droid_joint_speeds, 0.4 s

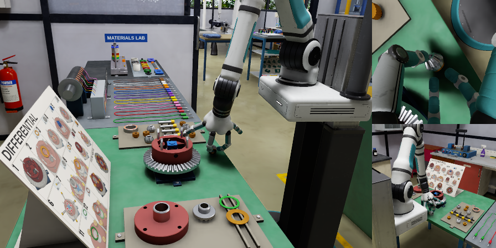R joints -31 27 136 -39 32 -30, 376 94 39, 5 -36 -93, -13 92 -36, 38, tips 0 -27 147, 113 -37 129, 16 22 146, -16 22 146, -113 -36 129. Torso joints 693. Base. Camera 565 1079 513, -8 -92 -37, -100 8 2

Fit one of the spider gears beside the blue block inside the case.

[0.03, 0.16, -0.02, -0.17, -0.12, 0.10, 0.76, 0.000, 0.000, 0.000, 0.000, 0.000, 0.000, 0.000, 0.000, 0.000, 0.000, 0.000, 0.000, 0.000, 0.000, 0.000, 0.000, 0.000, 0.000, 0.000]
